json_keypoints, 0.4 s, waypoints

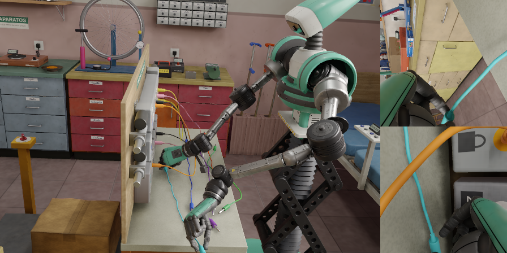R 564 27 840, 26 -63 -73, 92 39 0, 12, tips 15 28 124, 15 67 125, 7 44 74, -10 40 66, -22 39 59. L 452 573 873, -19 66 -73, -96 -27 0, 3, tips 14 -34 124, 16 -60 126, 7 -44 65, -10 -43 58, -22 -42 52. Base. Camera 561 1454 1590, -6 -93 -36, -100 4 6
{"right": {"points": [532.1, 101.7, 928.5, 548.8, 20.3, 840.4, 578.7, 33.0, 840.4], "thumb": [15.1, 27.8, 124.4], "index": [15.1, 67.0, 125.4], "middle": [6.6, 43.5, 74.2], "ring": [-9.9, 40.1, 65.6], "little": [-21.7, 38.7, 59.5]}, "left": {"points": [474.8, 493.3, 959.7, 441.4, 569.7, 872.6, 463.3, 575.8, 872.5], "thumb": [14.4, -34.3, 124.3], "index": [15.5, -59.6, 125.8], "middle": [6.8, -44.5, 64.8], "ring": [-9.9, -42.6, 57.8], "little": [-21.9, -41.5, 52.4]}, "base": [0.0, 0.0, 0.000]}

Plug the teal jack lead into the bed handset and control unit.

{"right": {"points": [533.2, 101.8, 920.1, 554.8, 22.5, 832.1, 575.0, 31.1, 832.0], "thumb": [14.8, 34.9, 124.4], "index": [15.3, 59.0, 125.5], "ring": [-9.9, 40.0, 65.7], "little": [-21.5, 38.6, 59.4]}, "left": {"points": [474.7, 493.4, 960.3, 442.6, 570.2, 873.3, 461.9, 575.6, 873.2], "thumb": [14.2, -41.3, 122.3], "index": [16.6, -51.8, 123.6], "middle": [6.8, -44.7, 65.6], "ring": [-10.0, -42.7, 57.7], "little": [-21.6, -41.6, 52.4]}, "base": [0.1, 0.0, 0.000]}
